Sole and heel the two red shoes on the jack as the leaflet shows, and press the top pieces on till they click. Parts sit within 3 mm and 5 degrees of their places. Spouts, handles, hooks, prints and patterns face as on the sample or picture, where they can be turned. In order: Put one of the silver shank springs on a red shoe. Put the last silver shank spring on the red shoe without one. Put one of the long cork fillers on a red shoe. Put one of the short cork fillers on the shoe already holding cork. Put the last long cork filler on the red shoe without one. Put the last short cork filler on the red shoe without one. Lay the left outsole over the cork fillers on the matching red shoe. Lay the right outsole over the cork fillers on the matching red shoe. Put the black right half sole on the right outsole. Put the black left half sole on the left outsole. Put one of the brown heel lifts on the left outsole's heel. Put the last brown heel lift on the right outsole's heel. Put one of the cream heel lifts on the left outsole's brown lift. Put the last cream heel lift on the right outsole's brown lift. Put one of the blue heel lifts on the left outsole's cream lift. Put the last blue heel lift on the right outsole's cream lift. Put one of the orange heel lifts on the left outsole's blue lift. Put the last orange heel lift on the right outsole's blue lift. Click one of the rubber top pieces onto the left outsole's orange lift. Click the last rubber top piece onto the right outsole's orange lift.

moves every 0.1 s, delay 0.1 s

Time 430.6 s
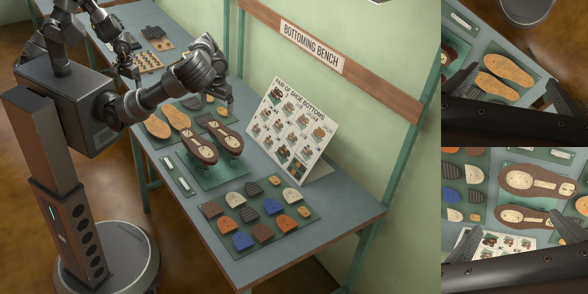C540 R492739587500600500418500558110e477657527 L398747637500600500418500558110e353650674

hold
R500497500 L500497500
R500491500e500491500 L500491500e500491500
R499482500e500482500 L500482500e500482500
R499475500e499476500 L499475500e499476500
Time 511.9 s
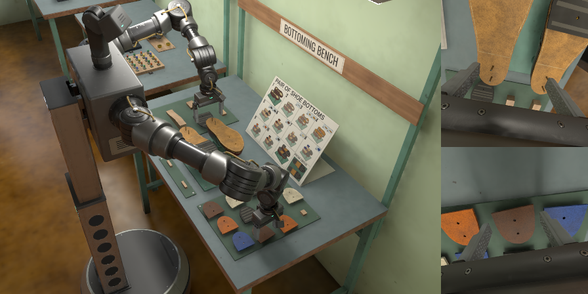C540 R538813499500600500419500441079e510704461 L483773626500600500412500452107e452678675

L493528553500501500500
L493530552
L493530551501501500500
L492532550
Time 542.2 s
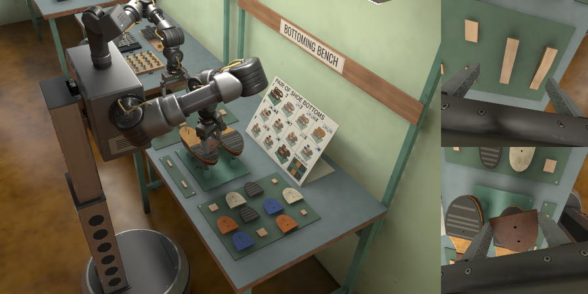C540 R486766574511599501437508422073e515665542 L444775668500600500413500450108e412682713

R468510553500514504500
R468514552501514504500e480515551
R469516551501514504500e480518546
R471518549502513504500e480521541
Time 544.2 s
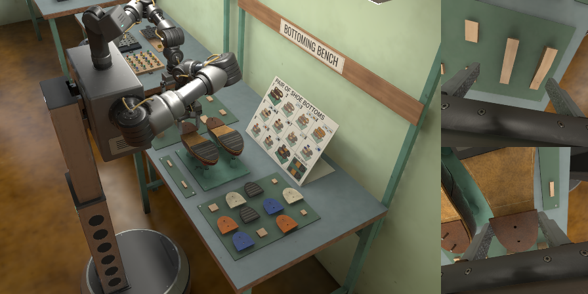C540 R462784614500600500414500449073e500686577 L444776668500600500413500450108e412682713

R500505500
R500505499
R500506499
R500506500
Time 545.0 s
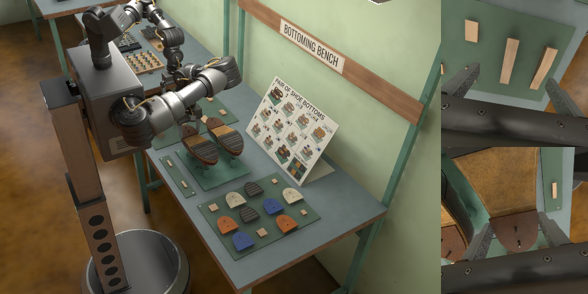C540 R462789614500600500414500449073e500689577 L444776668500600500413500450108e412682713

R500501500
hold
hold
R500501500500500500510
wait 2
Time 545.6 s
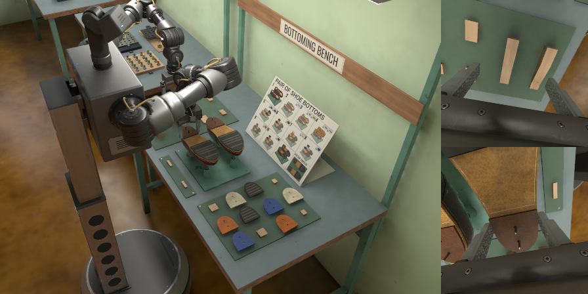C540 R462789614500600500414500449081e500690577 L444776668500600500413500450108e412682713

hold
R500494499
R500482499
R507474495
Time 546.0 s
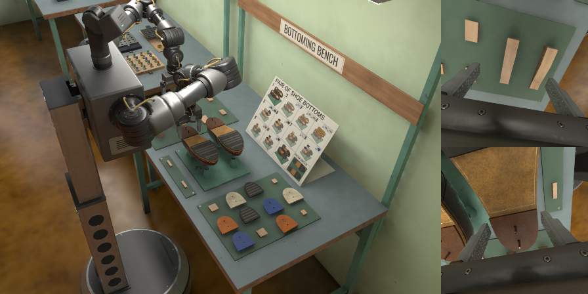C540 R462787614500600500414500449083e500688577 L444776668500600500413500450108e412682713

R522474486
R537480477e524480465
R546487471e527485458
R549494469500501500500e526489455 L501500499
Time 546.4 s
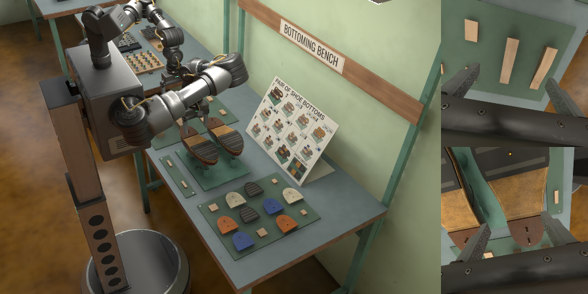C540 R474778607500600500414500449083e509680565 L444775668500600500413500450108e412682713

R550497469
R549499469
R548500469
R549502469500501500500
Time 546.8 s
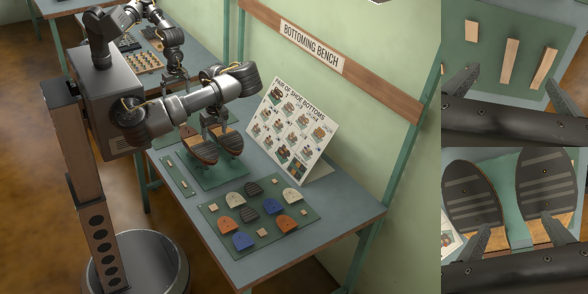C540 R494778594500600501413500450083e518678546 L444776668500600500413500450108e412682713

R549504469
R550506469e510500461
R548508470
R548510471500501499500
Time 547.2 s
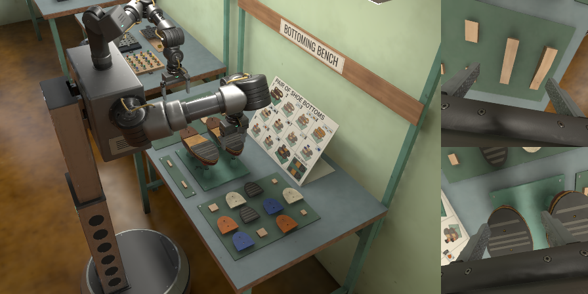C540 R514780582500600501413500451083e522679529 L444775668500600500413500450108e412682713

R547513470
R548514470499501500500
R548516471500501500500
R547518471
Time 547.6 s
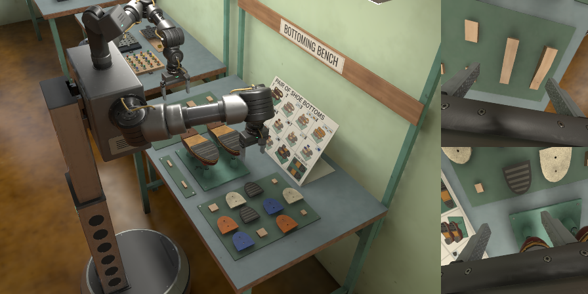C540 R534785570499600500412499452083e525684518 L444776668500600500413500450108e412682713

R546519471500501499500
R546521471e502519490
R546522472e502525492
R544523472e501528495
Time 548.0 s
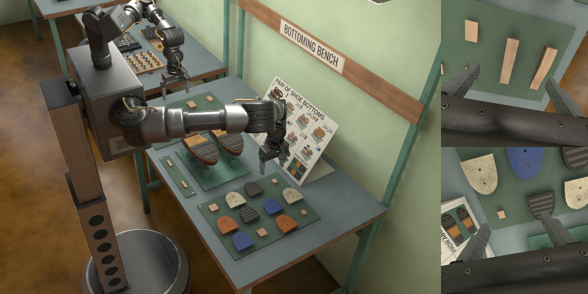C540 R552794558499600500412500453083e525692513 L444776668500600500413500450108e412682713

R544524473500501499500e501528501
R540527475e501532507
R533530480e499534513
R522531487
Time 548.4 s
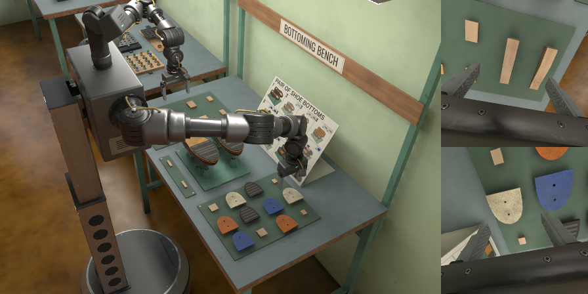C540 R569805548499600500412500453083e525704516 L444776668500600500413500450108e412682713

R511527494
R503520499
R500510501
hold
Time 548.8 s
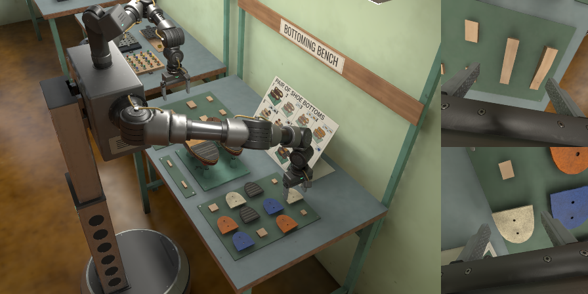C540 R571813546500600500412500453083e524712520 L444776668500600500413500450108e412682713

R500500501500501500500
hold
hold
R500507501
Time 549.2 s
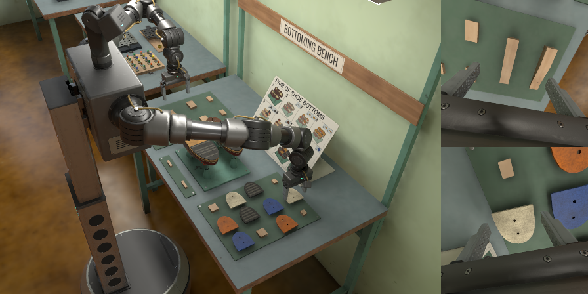C540 R572813547500600500411500454083e524712520 L444776668500600500413500450108e412682713

R500513501
R500515501
R501511500
R500507500
